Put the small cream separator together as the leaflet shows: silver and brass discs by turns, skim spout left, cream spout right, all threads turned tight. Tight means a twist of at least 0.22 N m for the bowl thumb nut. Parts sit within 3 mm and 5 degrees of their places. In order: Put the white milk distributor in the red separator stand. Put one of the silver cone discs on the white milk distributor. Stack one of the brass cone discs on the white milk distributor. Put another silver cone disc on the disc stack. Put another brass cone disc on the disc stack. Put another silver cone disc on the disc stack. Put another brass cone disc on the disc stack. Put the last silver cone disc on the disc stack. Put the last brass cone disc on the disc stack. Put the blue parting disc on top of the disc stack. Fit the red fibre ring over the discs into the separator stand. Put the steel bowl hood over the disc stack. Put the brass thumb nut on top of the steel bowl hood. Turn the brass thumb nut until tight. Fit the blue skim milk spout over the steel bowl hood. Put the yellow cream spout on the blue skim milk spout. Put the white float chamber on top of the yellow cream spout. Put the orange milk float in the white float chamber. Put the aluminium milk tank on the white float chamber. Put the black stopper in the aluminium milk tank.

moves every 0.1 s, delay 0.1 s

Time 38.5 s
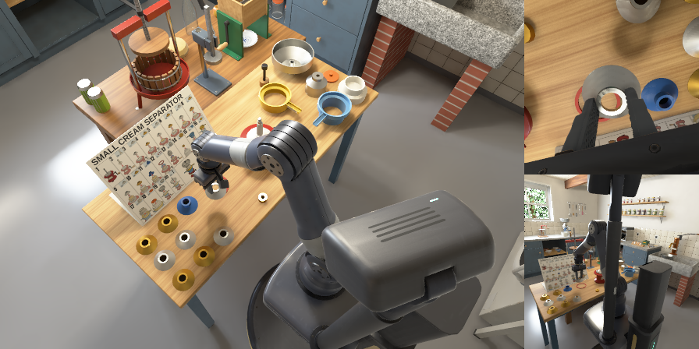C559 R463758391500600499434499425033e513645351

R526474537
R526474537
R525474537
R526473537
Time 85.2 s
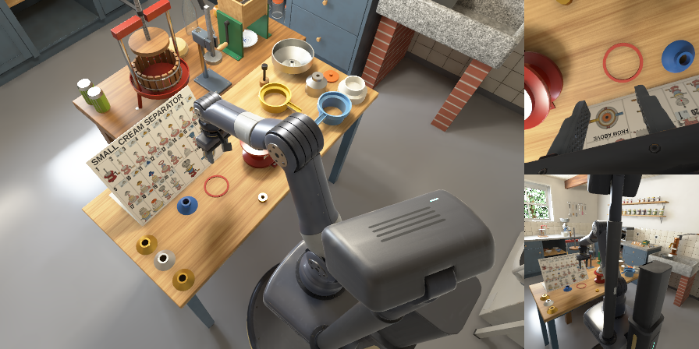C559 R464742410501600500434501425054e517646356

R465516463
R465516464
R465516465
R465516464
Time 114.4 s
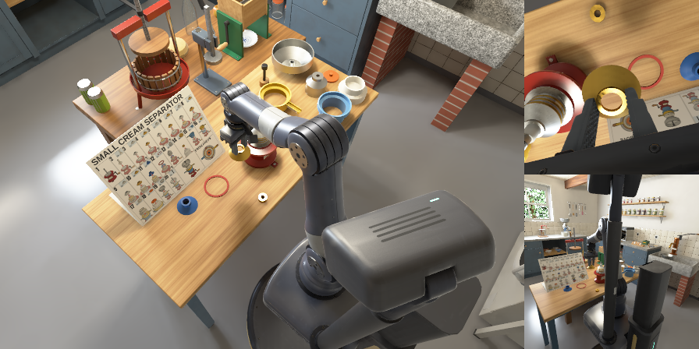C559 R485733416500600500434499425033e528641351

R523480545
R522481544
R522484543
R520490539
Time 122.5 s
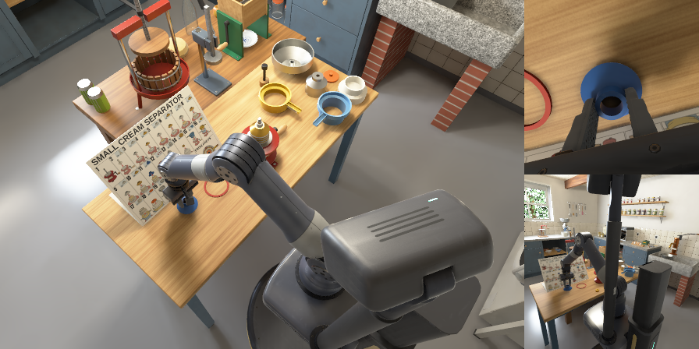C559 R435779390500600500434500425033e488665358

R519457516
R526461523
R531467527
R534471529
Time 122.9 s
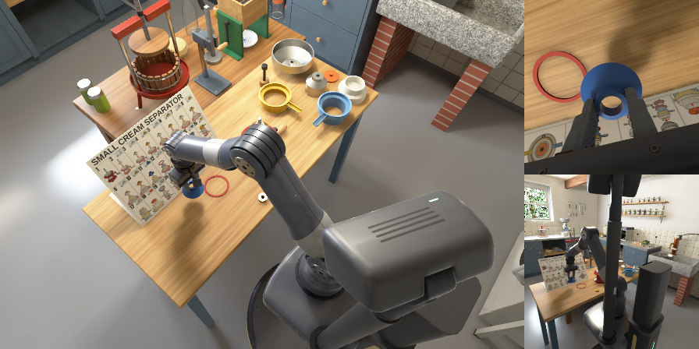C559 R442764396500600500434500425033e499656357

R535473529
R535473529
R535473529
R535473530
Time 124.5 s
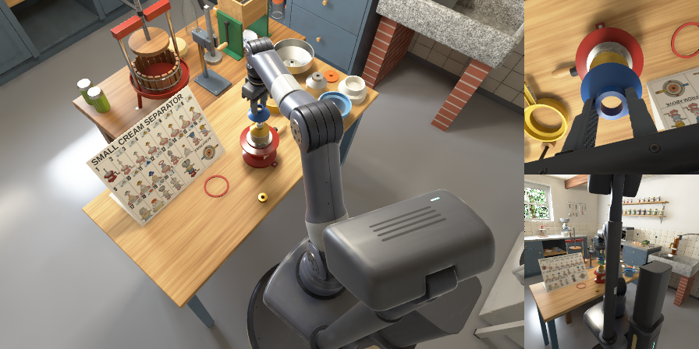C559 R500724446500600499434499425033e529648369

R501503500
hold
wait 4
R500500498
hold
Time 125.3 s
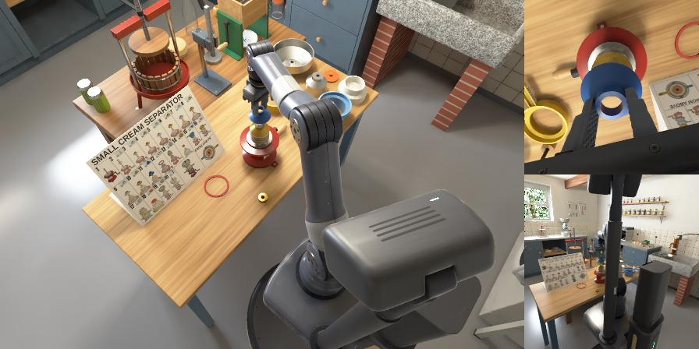C559 R500726446500600500434500425033e530649370

R500499499
hold
hold
R501511499
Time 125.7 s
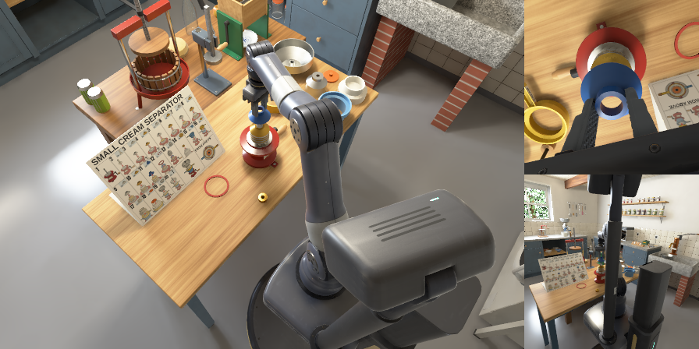C559 R500726446500600500434500425033e529649370

R501522498
R501528499
R500527499
R501522499
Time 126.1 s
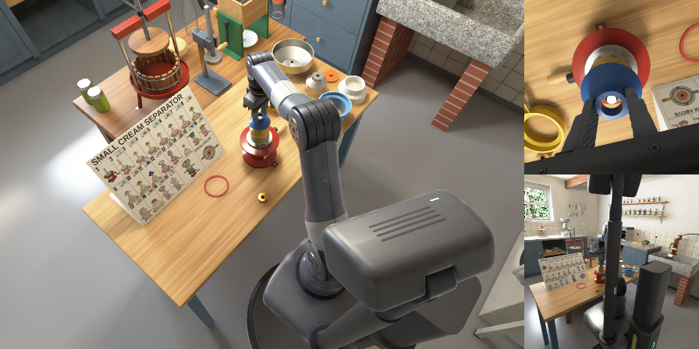C559 R500736446500600499434500425033e529650371

R501514499
R501509500
R500506500
R500503499
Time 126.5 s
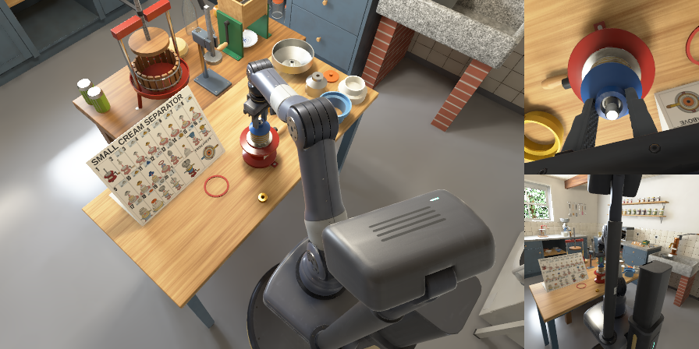C559 R500742446500600500434500425033e528651373

R500500499500500500513
hold
hold
hold
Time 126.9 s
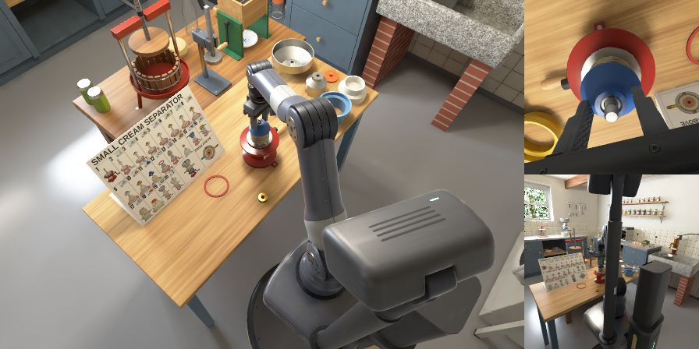C559 R500742446500600499434500425046e528652373

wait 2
R501488499
R500478499
R498477496
R494481491
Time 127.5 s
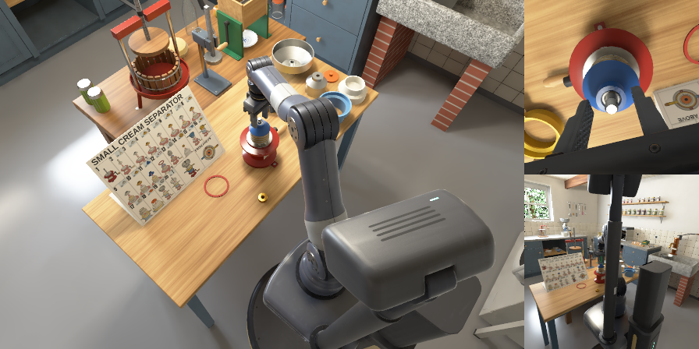C559 R500738446500600500434500425046e529651372

R487484480
R479486468
R475487463
R474488463
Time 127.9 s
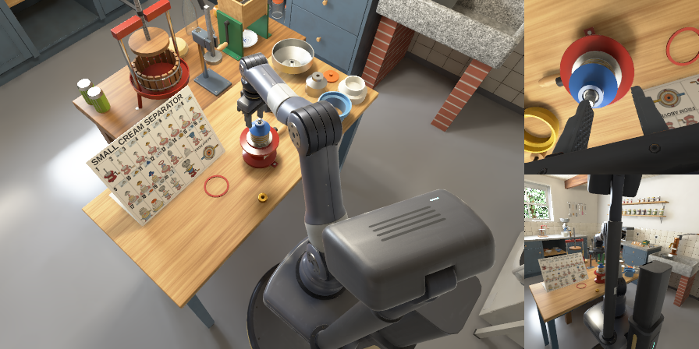C559 R494731438500600500434500425046e528647365

R479491469
R485494477
R492496487
hold
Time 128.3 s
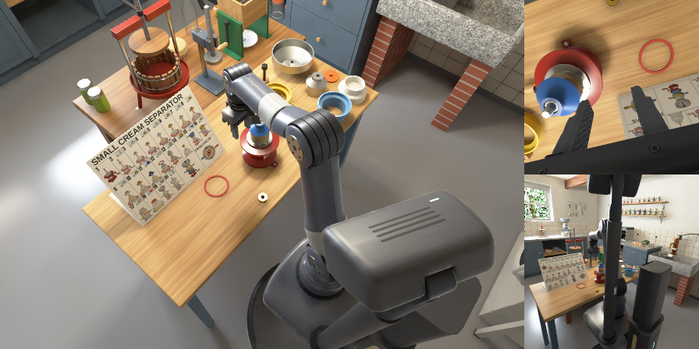C559 R485727424500600500434500425046e527643356

hold
hold
hold
hold
R501500500
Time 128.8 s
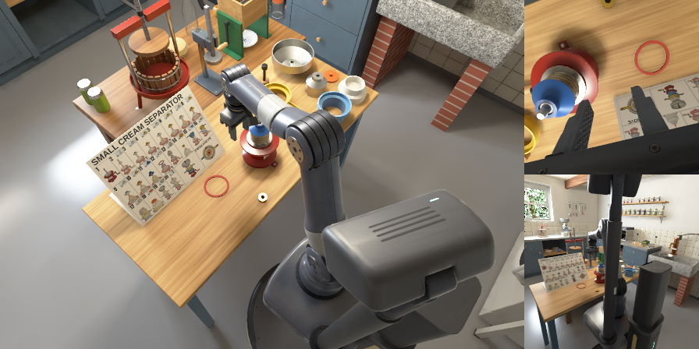C559 R484727423500600500434500425046e527642356

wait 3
B500498500
B501493500
B503484500
B505475500
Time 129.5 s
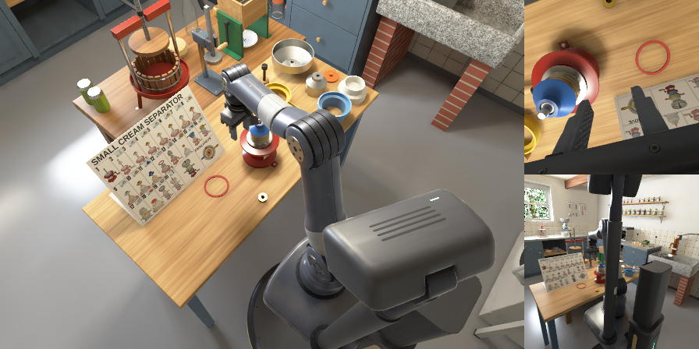C559 R485727424500600500434500425046e528642357

R502500502 B506468500
B507461500
B508454500
B509448500
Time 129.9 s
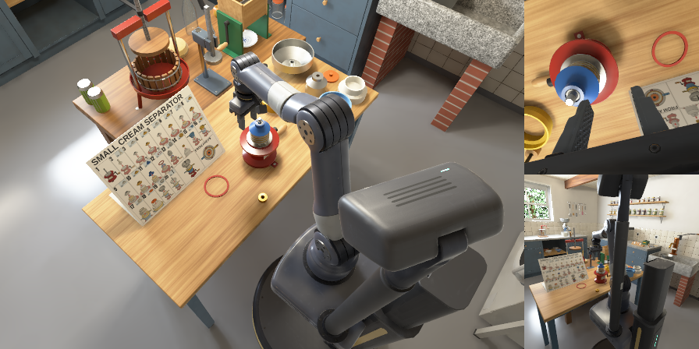C559 R492727436500600500434500425046e535642368

B510442501
B510439501
B511435500
B511434500
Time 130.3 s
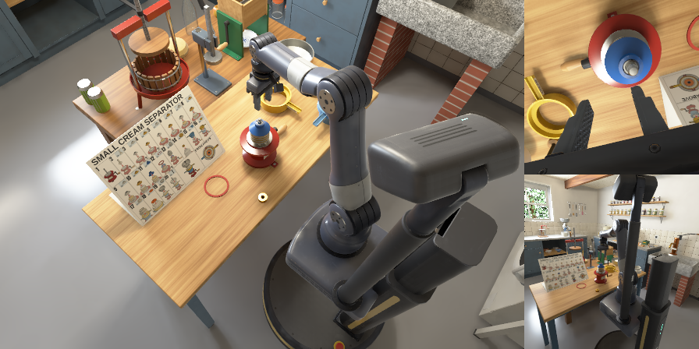C559 R503727454500600500434500425046e548642390

B512432500
B512431500
B512432500
B511434501
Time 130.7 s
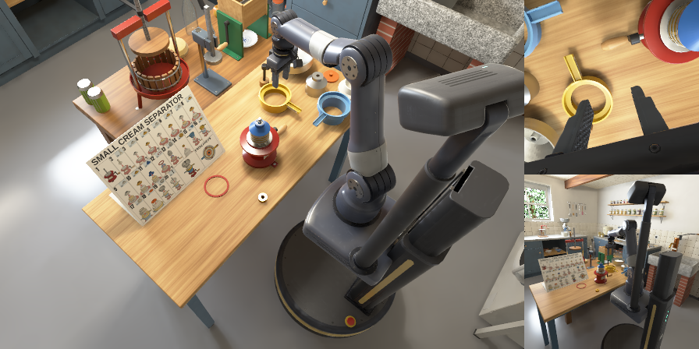C559 R521727484500600500434500425046e563642416

B511436501
B510441500
B510445500
B509451500
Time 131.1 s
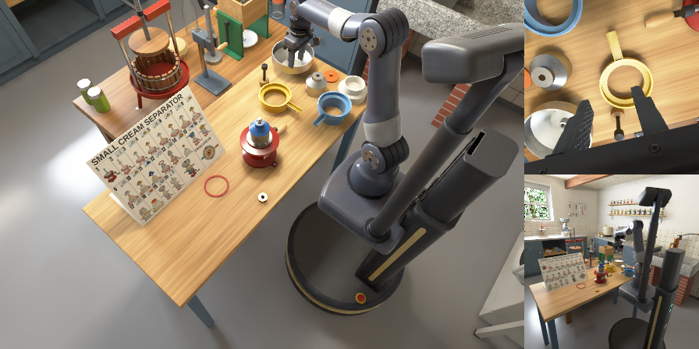C559 R534727505500600500434500425046e578642440

B507458500
B506464500
B505471500
B504479500
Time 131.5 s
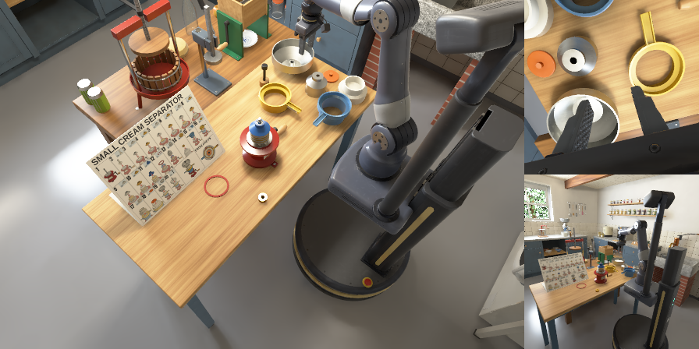C559 R545727524500600500434500425046e588642457

B502488500
hold
hold
hold
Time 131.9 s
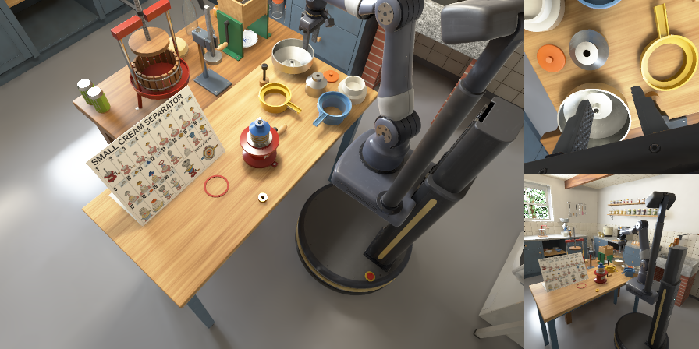C559 R549727530500600500434500425046e591642462

hold
hold
R492500488501501501540
R482501475503501503540
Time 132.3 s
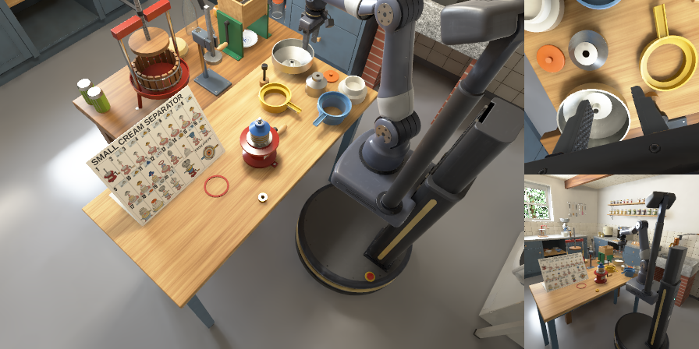C559 R548727529500600500434500425046e591642462

R474502465504501504540
R471503460505502505540
R469503458505502505539
R468503456505501505500
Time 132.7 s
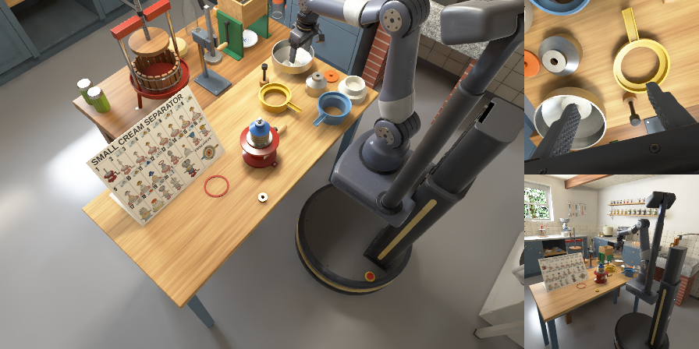C559 R536728514494600507432501426082e592639453

R468504457505501506500
R469503458505502506500
R469503457504502505500
R469503458504502505500
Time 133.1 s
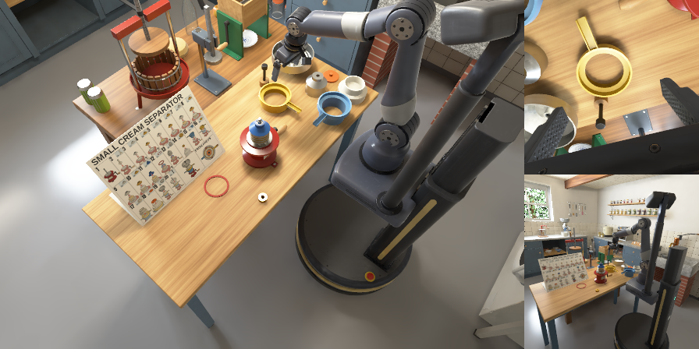C559 R522730495487598515430502428108e593637443

R469504459505502505500
R468504457505501506500
R469504457504501506500
R469503457504502505500
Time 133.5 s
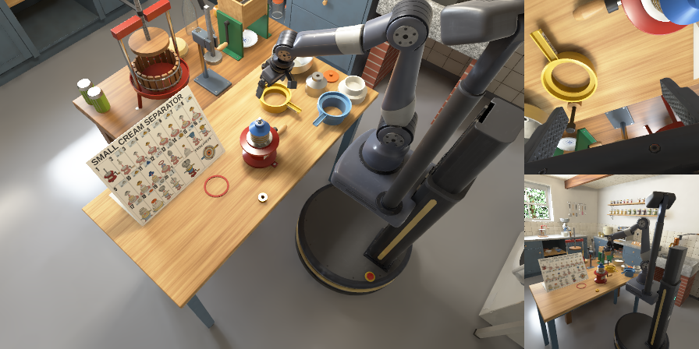C559 R508732476480595523429502430108e591637438

R469503458505502505500
R469503459505502505500
R470504458504501505500
R470504458504501505500
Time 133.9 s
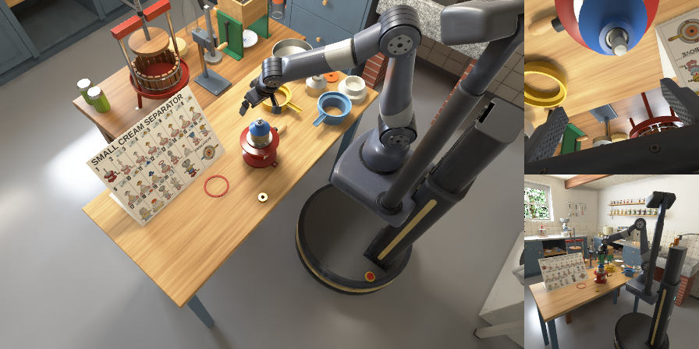C559 R496733460475592531427502432108e584638433

R470504458505502505500
R470505459505502505500
R470508459504501506500
R471511460504501506500
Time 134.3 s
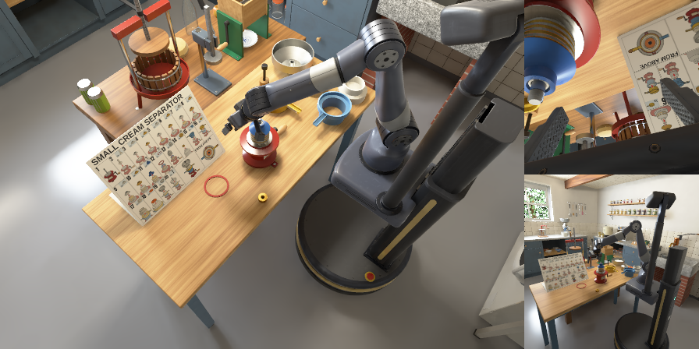C559 R482735441469587538425502434108e573643426

R472516461505502505500
R473521463505502504500
R475528466504501504500
R478533470503501504500
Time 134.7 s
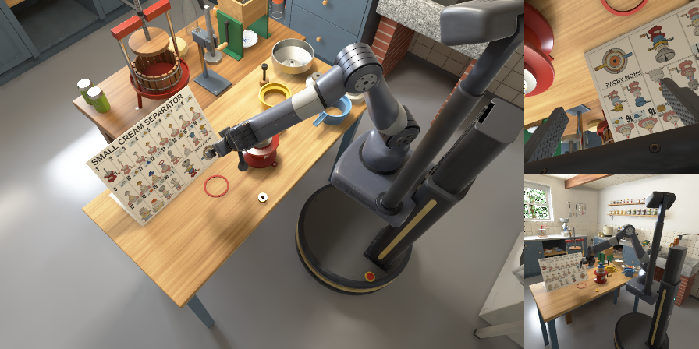C559 R467744422463581546423501437108e560651416

R482540474503501504500
R487545481502500503500
R492549488501500502500
R495549493
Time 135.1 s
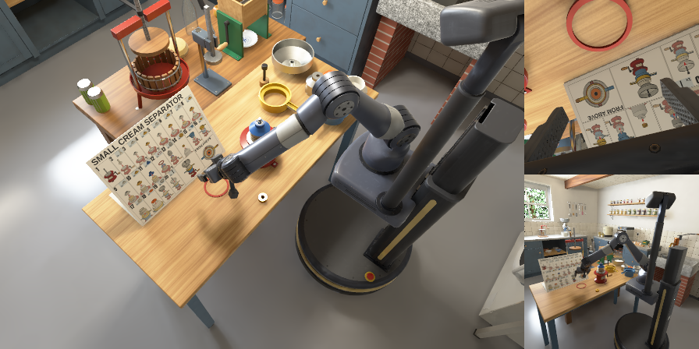C559 R460762412460577550422500438108e547665407

R498542497
R501533500
R501518501
R501505500
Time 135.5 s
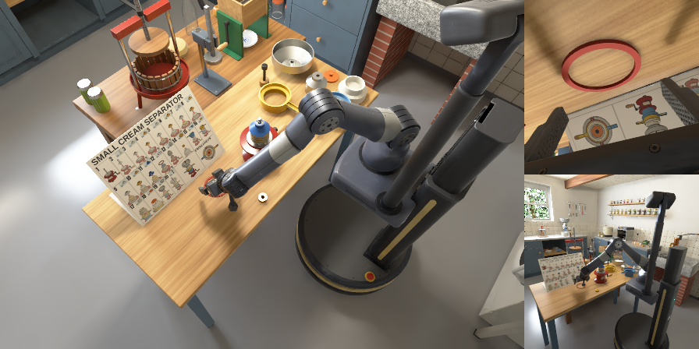C559 R458778410460577550422500438108e540676403

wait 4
R501499501
hold
hold
hold
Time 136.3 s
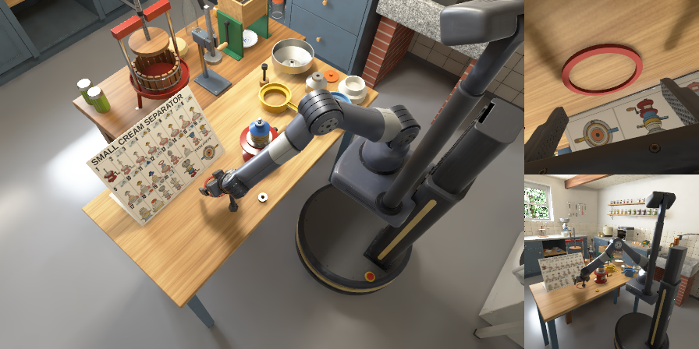C559 R458780410460577550422500438108e539676403

R501508503
R501517505
R501516503
R501510501
R501504500
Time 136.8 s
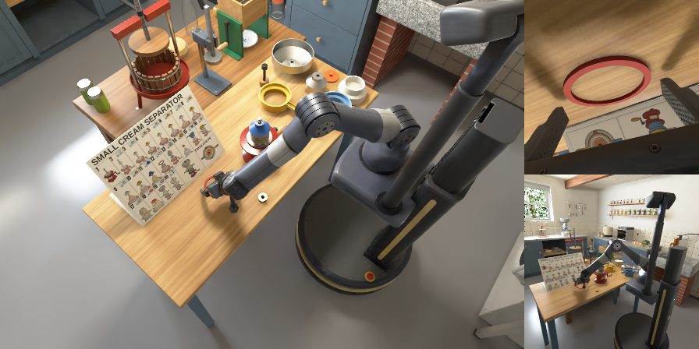C559 R459785411460577550422500438108e537680403

hold
hold
R500500500500500500473
hold
hold
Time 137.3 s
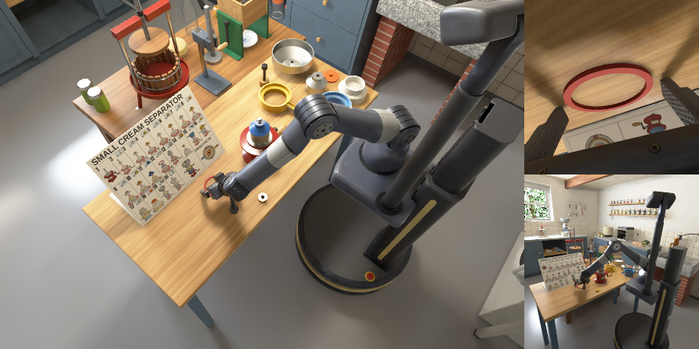C559 R458786411460577550422500438108e537681402

R501499501
hold
hold
hold
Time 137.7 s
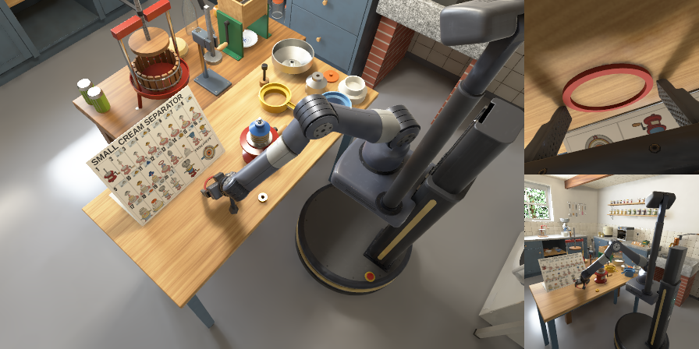C559 R458787411460577550422500438096e537681402

hold
hold
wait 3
R501484500
R502467501
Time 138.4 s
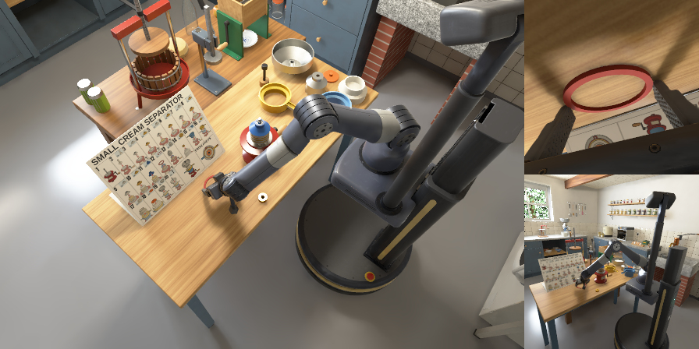C559 R458787411460577550422500438091e537681402

R504454502
R506450505
R510447509
R515449513
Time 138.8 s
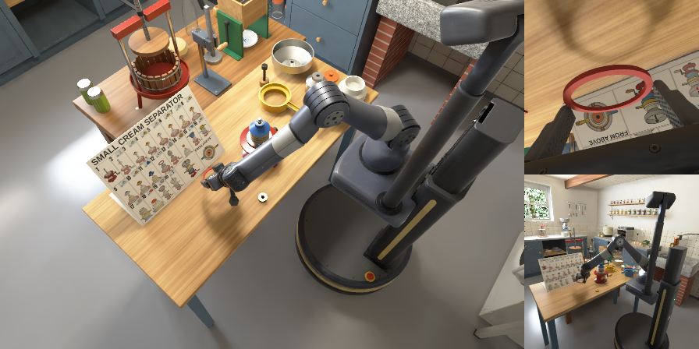C559 R460769412460577550422500437091e544669405

R519453518
R523456522
R528461525
R531465527
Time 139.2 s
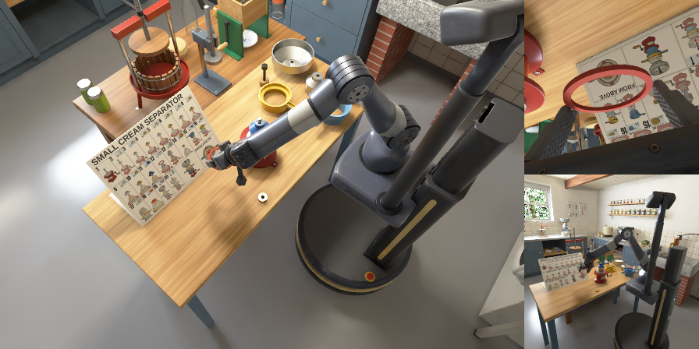C559 R468748420460577550422500437091e557654412

R533470530
R535472532
R535474532
R535475532
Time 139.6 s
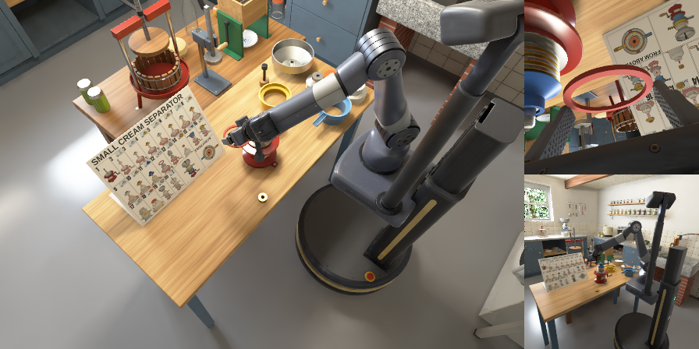C559 R482734433460577550422500437091e574643420

R534480530501500500500
R530486527
R520500519
R511511510
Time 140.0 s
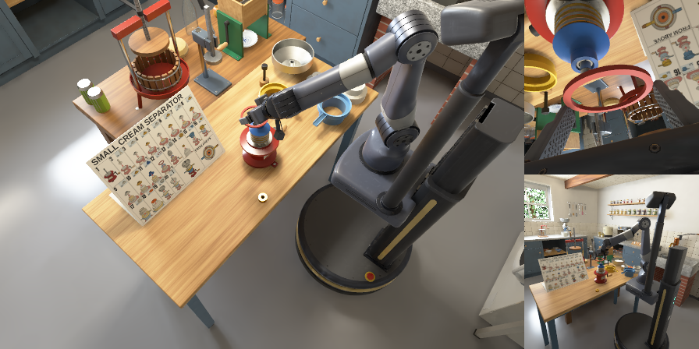C559 R495726444459576550422500437091e591636427

R504510503
R501503501
hold
hold
